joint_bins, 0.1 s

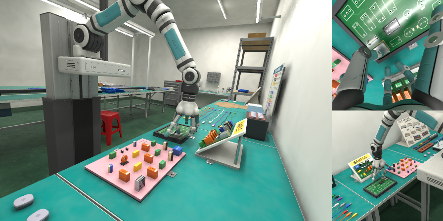R joints -9 55 92 0 33 9, 619 91 36, 0 0 -100, 100 1 0, 39, tips 0 -27 147, 112 -37 130, 16 22 146, -16 22 147, -111 -36 131. Torso joints 781. Base. Camera 850 -522 275, -47 86 -22, 86 50 9

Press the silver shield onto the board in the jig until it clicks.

128 130 127 128 127 128 63 128 128 128 128 128 128 128 128 128 128 128 128 128 128 128 128 128 128 128
